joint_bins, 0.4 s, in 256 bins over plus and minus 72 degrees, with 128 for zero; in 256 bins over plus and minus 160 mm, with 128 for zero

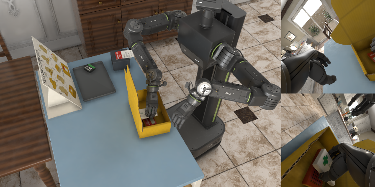R joints 100 8 -112 97 55 -40 39, 504 132 880, 31 -6 -95, 37 93 7, 53, tips 11 6 104, 18 71 106, 3 71 105, -10 68 102, -23 67 91. L joints 119 82 -106 124 68 -69 52, 487 333 1013, 10 0 -99, -99 -9 -10, 36, tips 12 -15 105, 18 -64 105, 3 -63 105, -10 -64 102, -23 -66 92. Torso joints 648. Base. Camera 1040 877 2046, -36 -56 -74, -84 55 -1

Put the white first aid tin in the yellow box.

126 127 126 126 124 129 131 120 128 128 128 128 128 128 128 128 128 128 128 128 128 128 128 128 128 128 128 128 128 128 114 128 128 128 128 128 128 128 128 128 128 128 128 128 128 128 129 128 128 128
